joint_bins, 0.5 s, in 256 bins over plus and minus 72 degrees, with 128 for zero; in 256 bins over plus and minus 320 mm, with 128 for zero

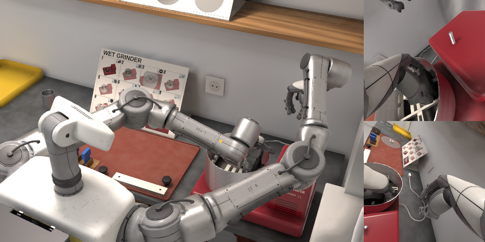R joints 84 58 -49 58 106 -84 -37, 776 -355 319, 0 0 -100, 53 85 0, 20, tips 16 33 134, 26 69 135, 7 69 135, -11 43 72. L joints 103 -1 -88 68 66 -79 98, 647 -272 158, -2 3 -100, -100 -5 2, 66, tips 12 -9 134, 26 -91 135, 7 -92 136, -11 -46 60. Torso joints 710. Base. Camera -511 -596 1197, 72 37 -59, 46 -89 1

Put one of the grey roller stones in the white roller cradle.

128 128 128 128 128 128 128 48 128 128 128 128 128 128 128 128 128 128 128 128 128 128 126 128 128 130 129 127 127 132 129 128 126 128 128 126 128 128 128 128 128 128 128 128
